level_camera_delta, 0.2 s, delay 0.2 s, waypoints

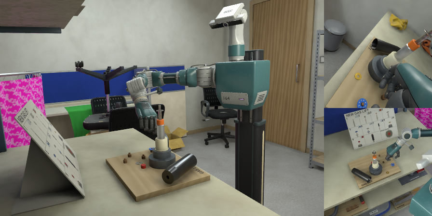R -57 288 1008, 1 100 -1, 43 -1 -90, 19, tips 17 23 107, 17 71 108, 6 43 74, -10 40 66, -21 39 60. Camera 384, -1 17 98, 100 5 0

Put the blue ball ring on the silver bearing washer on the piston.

R500534502500499500499t500500500i500500500m500500500r500500500l499500499
